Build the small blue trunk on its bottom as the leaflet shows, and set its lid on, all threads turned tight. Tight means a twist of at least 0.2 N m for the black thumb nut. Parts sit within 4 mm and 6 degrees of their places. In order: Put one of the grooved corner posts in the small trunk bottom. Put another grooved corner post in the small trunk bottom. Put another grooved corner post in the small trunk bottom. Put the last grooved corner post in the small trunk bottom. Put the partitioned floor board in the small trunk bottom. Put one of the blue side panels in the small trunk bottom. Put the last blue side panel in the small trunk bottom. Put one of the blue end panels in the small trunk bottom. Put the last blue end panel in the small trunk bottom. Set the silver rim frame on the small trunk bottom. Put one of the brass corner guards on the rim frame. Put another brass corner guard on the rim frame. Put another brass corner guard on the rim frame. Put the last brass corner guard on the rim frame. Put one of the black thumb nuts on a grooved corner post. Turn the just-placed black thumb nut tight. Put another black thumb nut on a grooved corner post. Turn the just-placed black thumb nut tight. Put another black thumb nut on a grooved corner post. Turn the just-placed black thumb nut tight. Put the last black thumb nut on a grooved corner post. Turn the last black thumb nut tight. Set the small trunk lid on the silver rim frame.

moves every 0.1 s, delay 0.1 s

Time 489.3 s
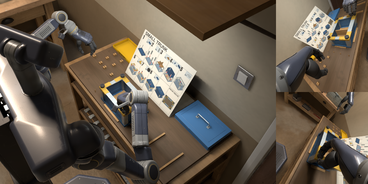C550 R486772449500600500449500586016t516531624i524562625m506562625r490540564l479539557e509753358 L432751534500600499400500508034t515478624i524428626m506429625r490460566l478461560e353719488

R500499499500526499500t502521493i498489496m500489495
R499499499500536499500r500500497l500500498
R499499499500542500500t502524491i498488496m499488495l500500498
R499499499501544500500t503526490i498487496m499487494r500501497l500500498e481511507
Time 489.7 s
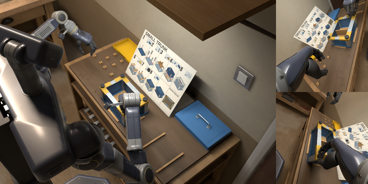C550 R486772449500600499483501599016t515531624i524561625m507562625r490540561l479539554e504757356 L432751534500600499400500508034t515478624i524428626m506429625r490460566l478461560e353719488

R499499499500545500500r500501497l500501498
R499499499500545500500i497488496
R499499499500544499500r500501498l500501499
R499499499500544499500e495494536
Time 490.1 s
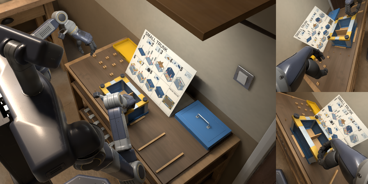C550 R486772449499600500549500587016t514531624i524560625m507562625r490541557l479540552e496761362 L432751534500600499400500508034t515478624i524428626m506429625r490460566l478461560e353719489

R499499499500541500500
R499499499500533500500r499501499l500501499
R499499499499522500500
R499499499499510500500
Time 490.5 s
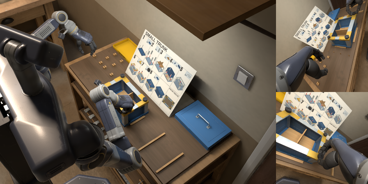C550 R486772449500600501590500544016t514531624i523561625m507562625r490542556l478541551e493759376 L432751534500600499400500508034t515478624i524428626m506429625r490460566l478461560e353720489

hold
hold
hold
hold
R500498498500490500500t503514496i499494498m499493497
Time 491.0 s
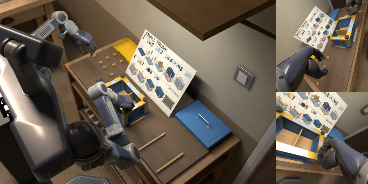C550 R486772449500600500593500536016t514531624i523561625m507562625r490542556l478542551e492758378 L432751534500600499400500508034t515478624i524428626m506429625r490460566l478461560e353720489

R500498497500479500500t500499500i500499500m500499500
R500498497500469500500t499499500i500501500m500502500e510504474
R500498498500460500500t499498500i500502500m501503500
R500499498500456500500t499497500i500503500m500504500
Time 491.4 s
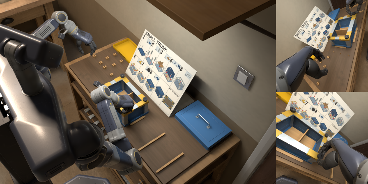C550 R486771449500600499574500567020t515528624i524563626m506564625r490542556l478542551e496760367 L432751534500600499400500508034t515478624i524428626m506429625r490460566l478461560e353719488

R500500498500456500500t500493500i500508500m500507500r500499502l500499501e508501470
R500500498501456500500t500494500i500508499r500498506l501497503
R500499498501455501500r500499505l501498505
R500500499500455501500t501499500i500502500
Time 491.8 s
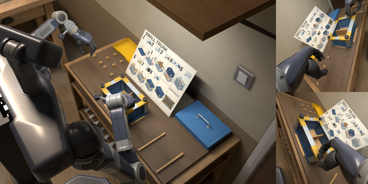C550 R486771448501600500523500597032t514523624i524570626m507570625r490541558l478540552e498760358 L432751534500600499400500508034t515478624i524428626m506429625r490460566l478461560e353719488

R501500499500457500500t501505500i500496500m500496500r500500506l500500506
R501500499500463501500i500496500
R501500499500472501500i500495500m500495500
R500500499500485501500t500504500i500496500m500495500
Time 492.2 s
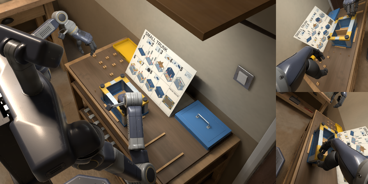C550 R486772449501600500456500590027t515526624i524569625m507567625r490540566l478539559e509753358 L432751534500600499400500508034t515478624i524428626m506429625r490460566l478461560e353719488

R500500498500497500500i500496500m500495500e505497500
R500500498500509500500t500503500i500495500m500495500
R500500498500519500500t500503500i500496500m499500500
R500500498500531500500t500501500i500495500
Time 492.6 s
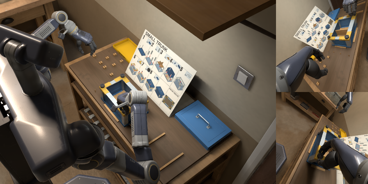C550 R486772449500600500454500589020t515529624i524564625m507564626r490540566l478539560e509753357 L432751534500600499400500507034t515478624i524428626m506429625r490460566l478461560e353720488

R499500498500541500500t500505499i499498499m500496498r500500499
R499499498500544500500t501514496i498494498m500491497r500500497l501500498
R500499499500544499500t503523492i498489496m500487495
R500500499500545499500t504525490i498486495m499485494r500500497l501501497
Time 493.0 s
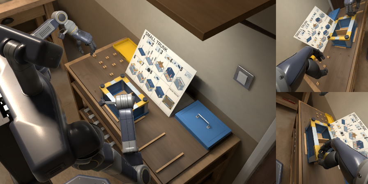C550 R486772448500600500517501599017t515531624i524563625m506563625r490540565l479539559e498760358 L432751534500600499400500508034t515478624i524428626m506429625r490460566l478461560e353719489

R500499499500545500500t503526490i498486495m499485494r500500497e492500526
R500499499500544500500l501500498
R500499500500543499500r500500497l500500498
R500499499500537499500l500500498
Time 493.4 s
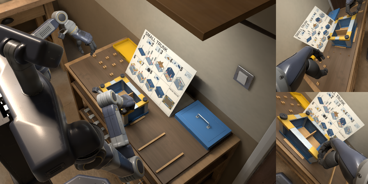C550 R486772449500600500575501566015t515532624i524562625m505562625r490540562l479540556e494760371 L432751534500600499400500508034t515478624i524428626m506429625r490460566l478461560e353719489

R500499499500529500500
R500499499500516500500r500501497l500501498
hold
hold
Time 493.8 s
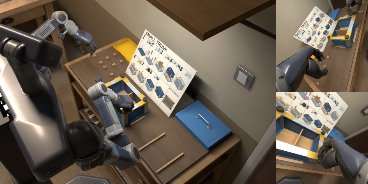C550 R486772449500600500593500536015t515532624i524561625m505562625r490541559l478540553e492758378 L432751534500600499400500508034t515478624i524428626m506429625r490460566l478461560e353719488

R501498498500490500500t502520493i498490497m500490496l500500499e507500494
R501498498500479500500t501507498i499497499m500496499l501500500
R501498498500469500500t499499500i500501500m500501500r500500501l500500501
R501498498500460500500t498498500i500502500m500503500
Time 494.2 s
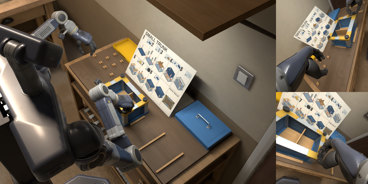C550 R486772449500600499583500555016t517531624i524562625m505562626r490541557l479541552e495759371 L432751534500600499400500508034t515478624i524428626m506429625r490460566l478461560e353720489

R500499498501456500500t498497500i500503500m500504500e508504465
R500499498501455500500t499497500i500504500m500505500
R500499498500455500500t499493500i500507500m501507500r500500502l501499502
R499499499500455501500t500494500i500506500r500500504l501498503
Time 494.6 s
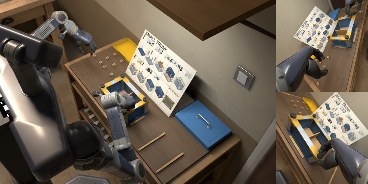C550 R486772448501600499532500595024t515527624i524566625m505566626r490541559l478541553e499760359 L432751534500600499400500508034t515478624i524428626m506429625r490460566l478461560e353719489

R500500499501455501500t500496500l500499502
R500499499501456501500t500506500i499495500m501495500r500499506l500499505e526483496
R500499499501463501500t500506500i499495500
R500500499501471501500t500506500
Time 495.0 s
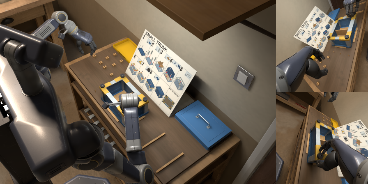C550 R486772448501600500474501596032t515523624i524570625m506570626r490541563l478539557e506755356 L432751534500600499400500508034t515478624i524428626m506429625r490460566l478461560e353720489

R500500499500484501500t500505500i500495500m500494500
R500499498500497500500t500504500m500494500
R499500498500509500500t500504500i501500500m500494500
R499500498500519500500t500504499i500497499m500497498r500500499l500500499
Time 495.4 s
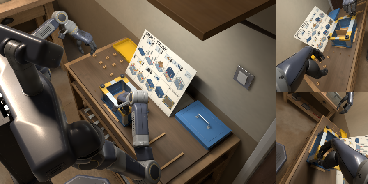C550 R486772449501600500451500587019t515530625i524565626m506563626r490540566l478539560e510753357 L432751535500600499400500508034t515478624i524428626m506429625r490460566l478461560e353720488

R499500497500531500500t502515495i499492498m499493496r500500497l501501498
R499500498500540500500t504525490i498487496m499488493l501500497
R499500499500544500500t505526489i497486495m499486493r500500497l501501497
R498499499500545500500t505526490i497485495m500485494r500500497
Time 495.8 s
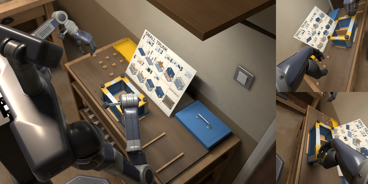C550 R486772448500600499499501600015t514532624i524563625m506562625r490540564l479539558e501759357 L432751534500600499400500508034t515478624i524428626m506429625r490460566l478461560e353720488

R498499499500545499500r500500497l501500498e487505520
R499499500500545499500r500500497l500500498
R498499500500545500500r500500497l500500498
R498499500501544499500
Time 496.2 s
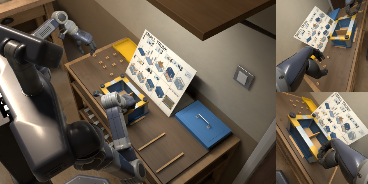C550 R486772448500600499563501578015t514532624i524563625m507561625r490540560l479540555e495760367 L432751534500600499400500508034t515478624i524428626m506429625r490460566l478461560e353719489

R499499500501537499500t505527489m498487494r500501497l500501498e495492533
R499499500500529500500
R499499500500516500500
R499499500500505500500r499501499l500501498
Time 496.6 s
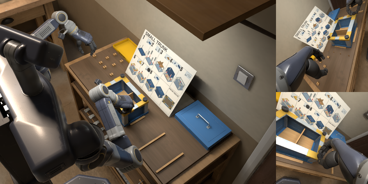C550 R486772448500600500593500538015t514532624i523563625m505561625r490541557l479541553e493758378 L432751534500600499400500508034t515478624i524428626m506429625r490460566l478461560e353720489

hold
hold
R500498499500490500500t505521493i499489497m500490496r500501499
R500498499500479500500t501507498i500496499m500497499r501500500
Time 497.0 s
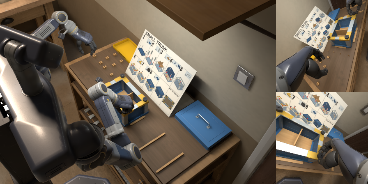C550 R486772448500600500593500538015t514532624i523563625m505561625r490541557l478541551e493758377 L432751534500600499400500508034t515478624i524428626m506429625r490460566l478461560e353720489

R500498499500469500500t499499500i500501500m500501500l500500501
R500499499500460500500t499498500i499502500m500503500r500499501e509505468
R500499498501456500500t499497500i499503500m500504500
R500499498501455500500t499497500i500504500m500504500
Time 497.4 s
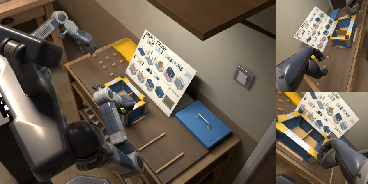C550 R486772448500600499561501579020t514529624i523565626m505563626r490541557l478541552e497760364 L432751534500600499400500508034t515478624i524428626m506429625r490460566l478461560e353720489

R500499498500455500500t500492500i500507500m501509500r500500502l501498503e514496477
R500499499500456500500t501494500i500505500r500499506l500499503
R500500499500456500500m501505500l501498505
R501500498500457501500t501507500i500494500m501495500r500500507l501499506
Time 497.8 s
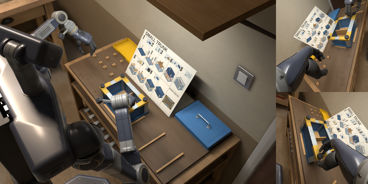C550 R486771448501600500498500600034t514522624i523571626m505571626r490540561l478540554e504757356 L432751534500600499400500508034t515478624i524428626m506429625r490460566l478461560e353720489

R501500498500463501500t500506500m501494500
R501500499501472501500t500506500i500494500m500494500e517485505
R500500499500484501500t500505500i500494500m500494500
R500500498500496500500i500494500m500494500
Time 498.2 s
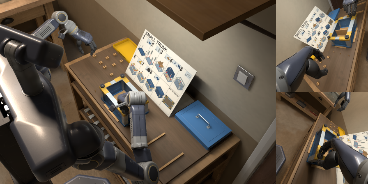C550 R486772449500600501450500587022t515528624i523565626m506565626r490540566l479539560e511751357 L432751534500600499400500508034t515478624i524428626m506429625r490460566l478461560e353719488

R499500498500509500500t500501500i500498500m500494500
R499501498500520500500t501505499i500496499m500497499r500500499
R499501498500531500500t502516495i499491497m500493496r500500497l500500498
R499500497500540500500t504526490i498486495m499488493l500500497
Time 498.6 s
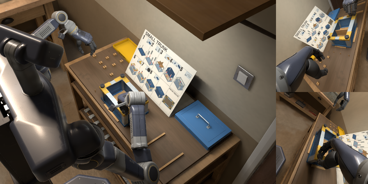C550 R486772449500600500468500595018t514529625i524563626m506562626r490540566l479539560e506755356 L432751534500600499400500508034t515478624i524428626m506429625r490460566l478461560e353719488

R499500498500544500500t505529488i498485494m499486493r500500497
R498500499500545500500t505527489i497484494r500500497l501500497
R498499499500545500500r500500497e488505521
R499499499500545500500r500500497l501501498
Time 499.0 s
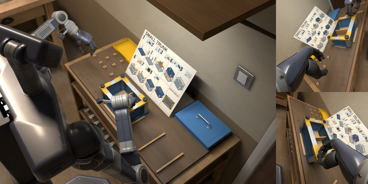C550 R486772448500600500533500594015t513532624i524562626m506562625r490540562l479539556e498760360 L432751534500600499400500508034t515478624i524428626m506429625r490460566l478461560e353720488

R499499500500545500500r500500497l500500498
R499499500500544499500
R499499500500538499500t506527489r500501497l500500498
R499499500500529499500e495492528
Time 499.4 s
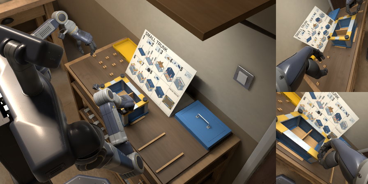C550 R486772448500600500584500554015t513531624i524562625m506561625r491540559l479539554e494759374 L432751534500600499400500508034t515478624i524428626m506429625r490460566l478461560e353720489

R499499500500516500500
R499499500500506500500t507527489r499501498l500501499
hold
hold
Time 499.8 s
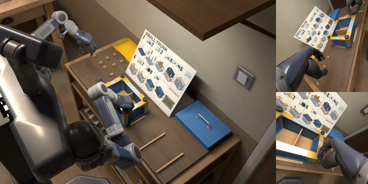C550 R486772448500600500593500536015t513532624i524562626m506561625r490541557l479540552e493758378 L432751534500600499400500508034t515478624i524428626m506429625r490460566l478461560e353720489

R500498499500490500500t505521493i498488496m500490496
R500498499500479500500t501507498i499496499m500497499
R500498499500468500500t499499500i500501500m500501500r500500501
R499498499500459500500t498498500i500502500m500503500e510504467
